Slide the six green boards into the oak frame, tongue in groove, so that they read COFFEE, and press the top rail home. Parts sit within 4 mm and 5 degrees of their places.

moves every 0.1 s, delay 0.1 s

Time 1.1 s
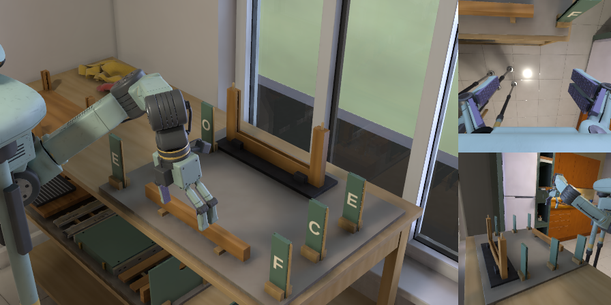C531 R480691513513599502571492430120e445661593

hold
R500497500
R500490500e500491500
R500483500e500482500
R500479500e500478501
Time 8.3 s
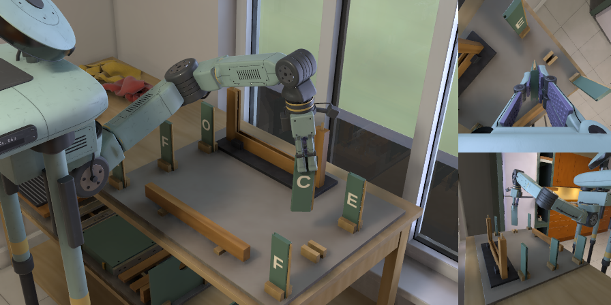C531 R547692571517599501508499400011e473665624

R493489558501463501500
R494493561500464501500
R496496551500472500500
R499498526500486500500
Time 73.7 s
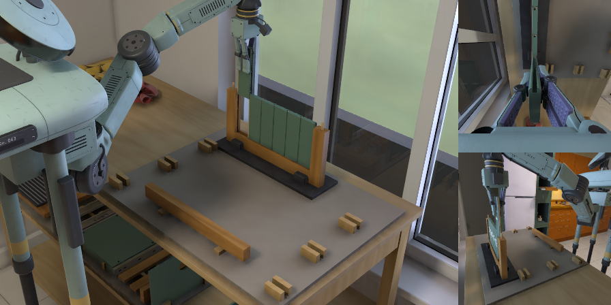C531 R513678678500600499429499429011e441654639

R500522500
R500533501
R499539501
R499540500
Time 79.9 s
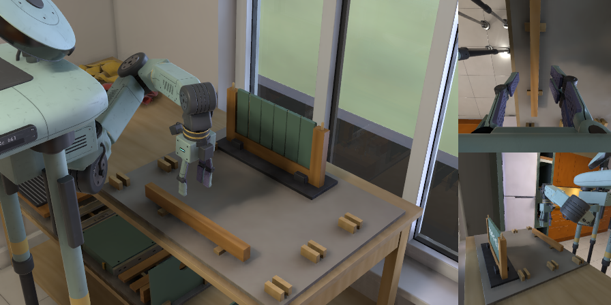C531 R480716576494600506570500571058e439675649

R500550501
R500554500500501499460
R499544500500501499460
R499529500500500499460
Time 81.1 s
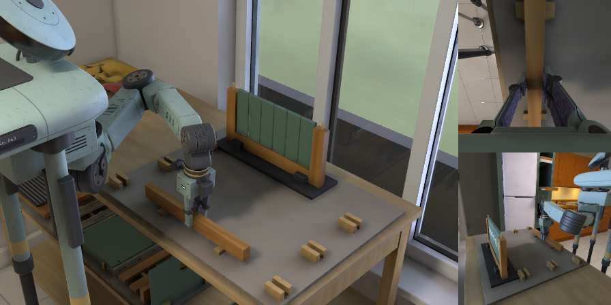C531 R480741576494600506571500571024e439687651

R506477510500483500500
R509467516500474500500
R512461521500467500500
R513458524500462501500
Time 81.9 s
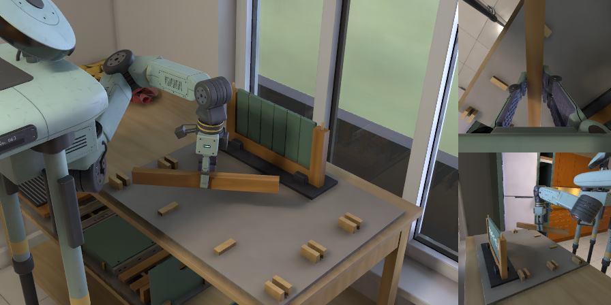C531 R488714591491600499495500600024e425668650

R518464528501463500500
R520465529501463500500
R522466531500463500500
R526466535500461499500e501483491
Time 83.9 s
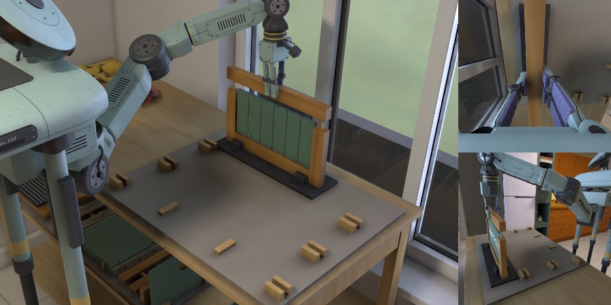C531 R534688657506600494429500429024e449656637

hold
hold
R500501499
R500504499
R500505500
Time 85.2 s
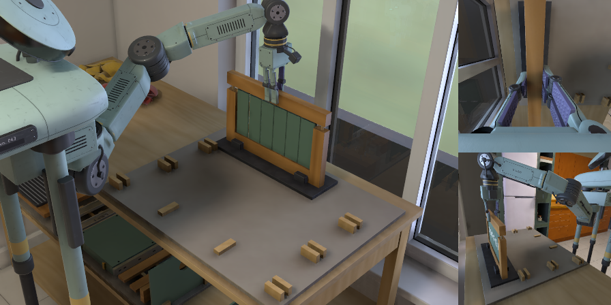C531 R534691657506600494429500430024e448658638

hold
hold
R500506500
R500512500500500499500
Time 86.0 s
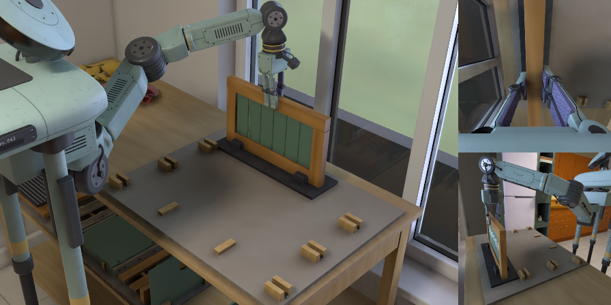C531 R534695657507600494429501430024e445659640

R500514500
hold
R500510500
R500506500
R500502500
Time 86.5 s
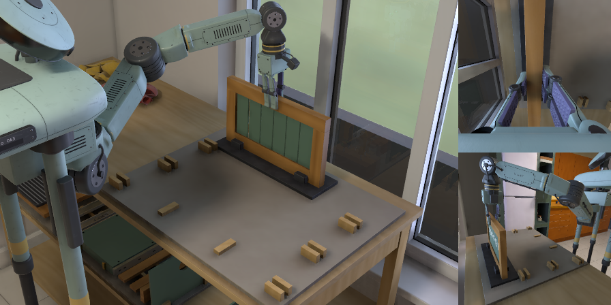C531 R534696657508600494429502430024e445659640

R500498500
hold
hold
R500498500500500501522
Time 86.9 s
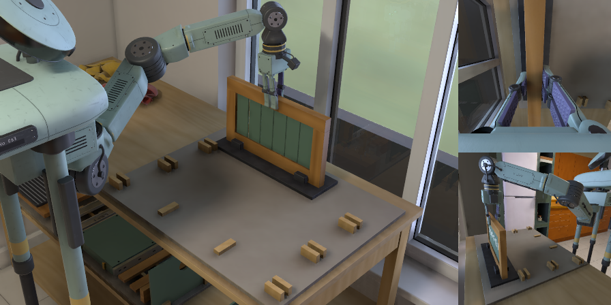C531 R534696657507600494429501430024e445659640

hold
hold
hold
hold
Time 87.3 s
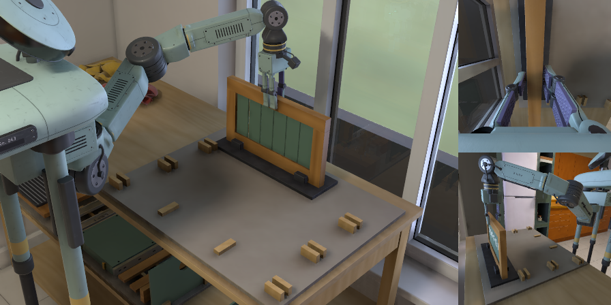C531 R534695657506600494429500429040e446659639

hold
R500498500
R499488501
R497476501
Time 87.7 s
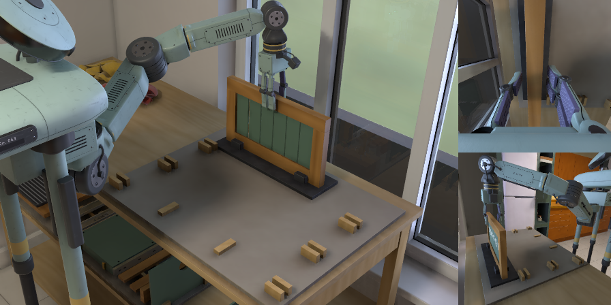C531 R534695657506600494429500430046e446658639

R492461499502500498500
R486454495505500495534
R477460489509499491500e458480505
R470472482512499488500e443493516
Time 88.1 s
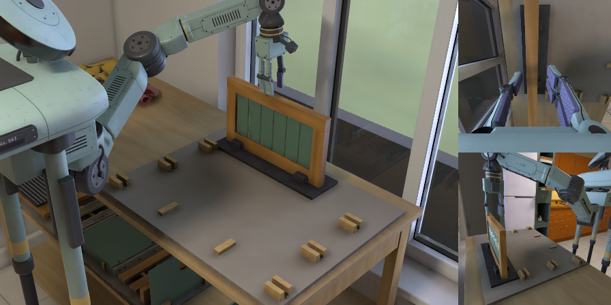C531 R531681656509600497429505430046e444652637

R471483482512499488500e447504518
R476488484509500490500e460509514
R486494491505500494500e479508509
hold
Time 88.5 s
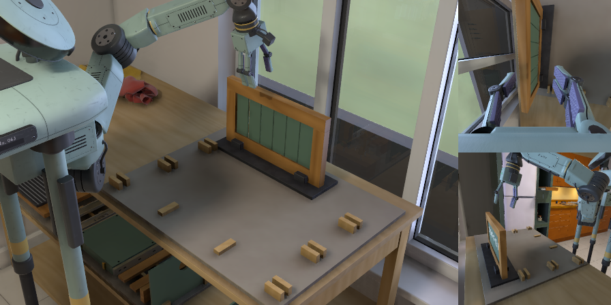C531 R519671648526595515433529432079e421652643

hold
hold
hold
hold
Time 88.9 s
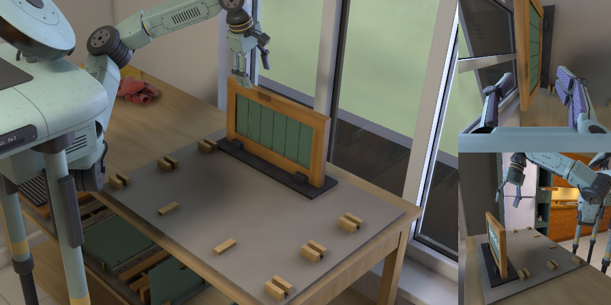C531 R519671648527595515433530432080e421653643

hold
hold
hold
hold
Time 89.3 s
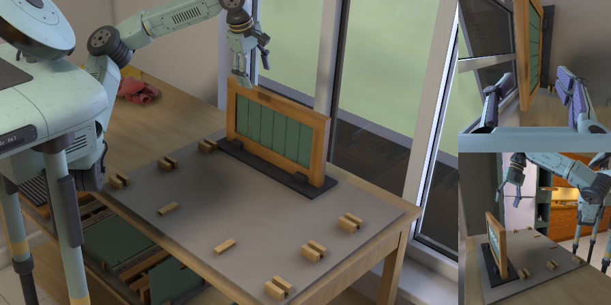C531 R519671648527595515433529432080e421653643

hold
hold
hold
hold
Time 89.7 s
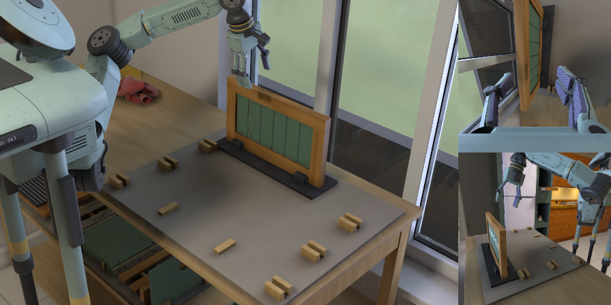C531 R519671648527595515433529432080e421653643

done
